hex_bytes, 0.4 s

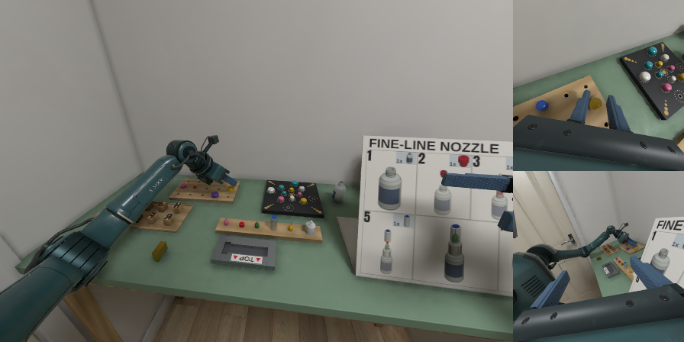R 296 150 214, -95 7 31, 32 12 94, 110. L -93 340 584, 50 71 49, 70 0 -71, 31. Base. Camera 1212, 0 46 89, 100 0 0

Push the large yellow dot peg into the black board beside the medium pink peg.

8008008008008008000007AE7F684C800800800B8B800800800
